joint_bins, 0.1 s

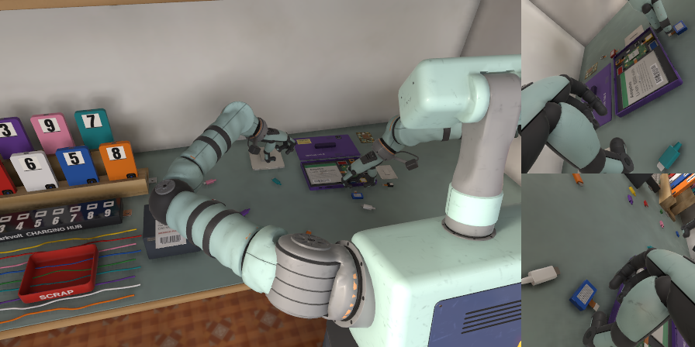R joints 98 63 -84 111 116 -49 -7, 497 -67 19, 0 -1 -100, 14 99 -1, 19, tips 13 18 90, 14 62 91, 5 36 63. L joints 80 59 -51 86 128 -69 -20, 610 125 72, 4 -17 -98, -25 95 -18, 19, tips 14 -17 90, 14 -62 91, 6 -37 62. Torso joints 126. Base. Camera -170 377 683, 75 -19 -63, -23 -97 1

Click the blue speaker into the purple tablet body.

128 128 128 128 128 128 128 60 128 128 128 128 128 128 128 128 128 128 128 128 128 128 128 128 60 128 128 128 128 128 128 128 128 128 128 128 128 128
